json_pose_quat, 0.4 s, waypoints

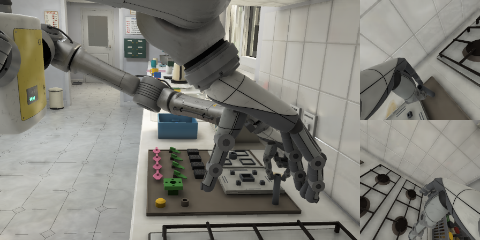R 547 -526 302, 0 0 -100, 98 -18 0, 104, tips 9 -10 133, 25 112 135, 6 113 135, -11 113 131. L 800 -79 99, 0 0 -100, -98 21 0, 7, tips 16 -33 134, 17 -67 136, 7 -47 80, -11 -43 71. Base. Camera 397 -886 479, 13 96 -25, 99 -13 3
{"right": {"position": [0.547, -0.526, 0.302], "rotation": [0.000, 0.767, 0.642, 0.001], "gripper": 0.104, "thumb": [0.009, -0.010, 0.133], "index": [0.025, 0.112, 0.135], "middle": [0.006, 0.113, 0.135], "ring": [-0.011, 0.113, 0.131]}, "left": {"position": [0.800, -0.079, 0.099], "rotation": [0.000, 0.627, -0.779, -0.001], "gripper": 0.007, "thumb": [0.016, -0.033, 0.134], "index": [0.017, -0.067, 0.136], "middle": [0.007, -0.047, 0.080], "ring": [-0.011, -0.043, 0.071]}, "base": [0.000, 0.000, 0.000]}

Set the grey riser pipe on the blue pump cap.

{"right": {"middle": [0.007, 0.113, 0.135]}, "left": {"position": [0.801, -0.080, 0.097], "rotation": [0.000, 0.627, -0.779, 0.000], "gripper": 0.000, "thumb": [0.018, -0.059, 0.125], "index": [0.022, -0.037, 0.124], "middle": [0.007, -0.047, 0.076], "ring": [-0.011, -0.043, 0.068]}}
